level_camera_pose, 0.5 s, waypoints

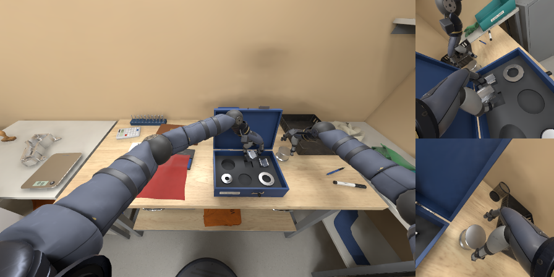R 431 543 514, 0 100 0, 1 0 100, 92, tips 15 -6 125, 24 100 126, 7 100 125, -10 40 66, -21 39 60. L 211 515 436, 1 100 -7, -100 1 -10, 35, tips 16 -21 125, 23 -71 126, 6 -71 125, -10 -43 56, -22 -42 51. Base. Head 10 43. Camera 1540, 0 69 73, 100 0 0
R608636378500600500501500600092t500500500i500500500m500500500r500500500l500500500 L553629359501600493400501490035t500500500i500500500m500500500r500500500l500500500 B500500500 E500500

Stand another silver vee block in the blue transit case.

R608636379500600500501500600091 L553637359501600493400501501020t501478494i499513497m500510497r500501499
